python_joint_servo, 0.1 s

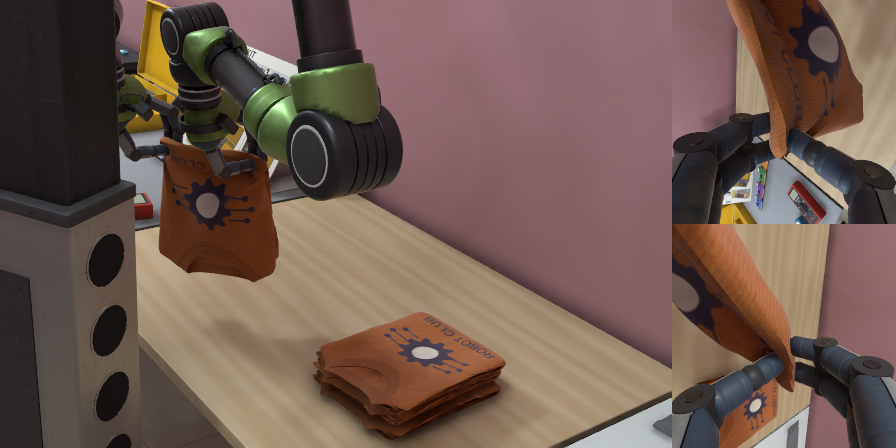R joints -63 -29 136 -6 -106 78, 273 -81 307, 69 -20 -70, 67 -19 71, 2, tips 0 -8 141, 12 11 145, -12 11 145. L joints -57 -39 141 -3 -97 32, 256 64 306, 65 -29 -70, -64 29 -71, 1, tips 0 8 141, 12 -12 145, -12 -9 143. Torso joints 833. Base. Camera -861 -751 770, 84 38 -39, 44 -90 6
right.servo_j([-1.104, -0.502, 2.376, -0.101, -1.853, 1.355])
right.gripper.move(0.002)
right.move_thumb(0.000, -0.008, 0.141)
right.move_index(0.012, 0.011, 0.145)
right.move_middle(-0.012, 0.011, 0.145)
left.servo_j([-0.989, -0.686, 2.463, -0.055, -1.695, 0.559])
left.gripper.move(0.001)
left.move_thumb(0.000, 0.008, 0.141)
left.move_index(0.012, -0.012, 0.145)
left.move_middle(-0.012, -0.009, 0.143)
torso.move(0.833)
base.move(0.000, 0.000, 0.000)

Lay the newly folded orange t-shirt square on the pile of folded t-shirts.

right.servo_j([-1.109, -0.502, 2.376, -0.102, -1.854, 1.361])
right.gripper.move(0.000)
right.move_thumb(0.000, 0.013, 0.128)
right.move_index(0.012, -0.009, 0.135)
right.move_middle(-0.012, -0.009, 0.135)
left.servo_j([-0.991, -0.692, 2.466, -0.056, -1.692, 0.561])
left.gripper.move(0.000)
left.move_thumb(0.000, -0.013, 0.128)
left.move_index(0.012, 0.009, 0.135)
left.move_middle(-0.012, 0.008, 0.135)
base.move(-0.013, -0.033, -0.112)
